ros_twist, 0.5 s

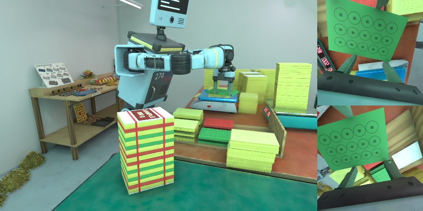R 511 -1 216, 0 -3 -100, 99 -10 0, 76. L 469 130 216, 0 3 -100, -99 10 1, 75. Base. Camera 855 -1139 464, -55 79 -27, 82 57 -2

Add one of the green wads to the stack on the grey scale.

right_twist: {linear: {x: 0.000, y: 0.000, z: 0.000}, angular: {x: 0.00, y: 0.00, z: 0.00}}
right_gripper: {position: 0.076}
left_twist: {linear: {x: 0.000, y: 0.000, z: 0.000}, angular: {x: 0.00, y: 0.00, z: 0.00}}
left_gripper: {position: 0.076}
cmd_vel: {linear: {x: -0.043, y: 0.059}, angular: {z: 0.448}}
